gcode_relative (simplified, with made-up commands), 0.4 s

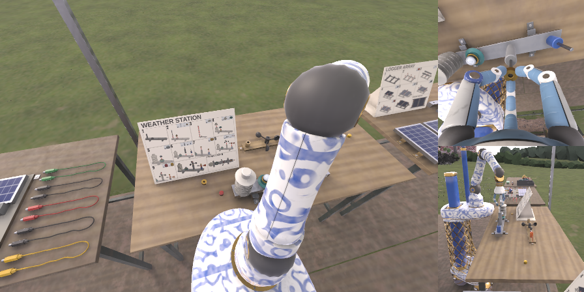R 324 -301 225, -1 0 -100, -67 -74 0, 19, tips 0 -17 146, 15 9 146, -16 9 146. Base. Head -14 50. Camera 14 132 757, 62 -16 -77, -25 -97 0

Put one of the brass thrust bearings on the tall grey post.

G91 G1 X-1.0 Y0.2 Z-42.2 A0.0 B0.0 C0.0 S4.6
